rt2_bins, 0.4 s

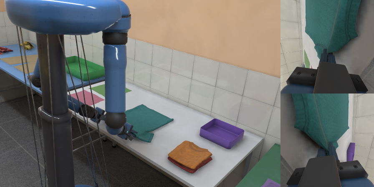R 338 -128 27, 82 -1 -57, 57 -1 82, 15. L 340 133 26, 82 -2 -57, -57 2 -82, 6. Base. Camera -753 -1111 953, 69 60 -40, 67 -74 5

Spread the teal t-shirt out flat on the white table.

0 128 128 128 128 128 128 196 128 128 128 128 128 128 195 128 128 128
